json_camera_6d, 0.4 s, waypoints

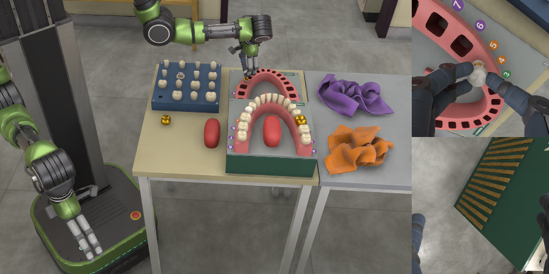R -299 263 1131, 32 89 32, 53 11 -84, 126, tips 0 -75 146, 12 74 147, -12 74 147. L 156 -255 1749, -1 71 71, -39 -65 65, 13, tips 0 14 145, 12 -16 146, -12 -16 146. Base. Camera 1153, 1 -70 -71
{"right": {"position": [-0.299, 0.263, 1.131], "rotation": [0.786, -0.435, 0.440, 0.530, 0.107, -0.841], "gripper": 0.126, "thumb": [0.000, -0.075, 0.146], "index": [0.012, 0.074, 0.147], "middle": [-0.012, 0.074, 0.147]}, "left": {"position": [0.156, -0.255, 1.749], "rotation": [-0.919, 0.271, -0.286, -0.394, -0.652, 0.648], "gripper": 0.013, "thumb": [0.000, 0.014, 0.145], "index": [0.012, -0.016, 0.146], "middle": [-0.012, -0.016, 0.146]}, "base": [0.000, 0.000, 0.000]}

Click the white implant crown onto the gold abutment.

{"right": {"position": [-0.299, 0.263, 1.131], "rotation": [0.786, -0.436, 0.439, 0.530, 0.108, -0.841], "gripper": 0.126, "thumb": [0.000, -0.075, 0.146], "index": [0.012, 0.074, 0.147], "middle": [-0.012, 0.074, 0.147]}, "left": {"position": [0.157, -0.248, 1.757], "rotation": [-0.920, 0.270, -0.285, -0.392, -0.653, 0.648], "gripper": 0.000, "thumb": [0.000, 0.000, 0.139], "index": [0.012, -0.002, 0.141], "middle": [-0.012, -0.003, 0.141]}, "base": [0.000, 0.000, 0.000]}
